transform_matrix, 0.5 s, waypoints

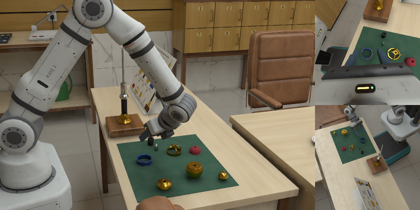R 469 -3 118, -13 70 -70, 98 18 0, 58. Camera 20 -939 651, 42 83 -37, 89 -45 1
matrix: -0.124 0.984 -0.127 0.469 0.692 0.177 0.700 -0.003 0.711 -0.001 -0.703 0.118; gripper: 0.058

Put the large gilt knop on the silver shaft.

matrix: -0.122 0.984 -0.129 0.454 0.698 0.177 0.694 -0.116 0.706 -0.005 -0.708 0.076; gripper: 0.061
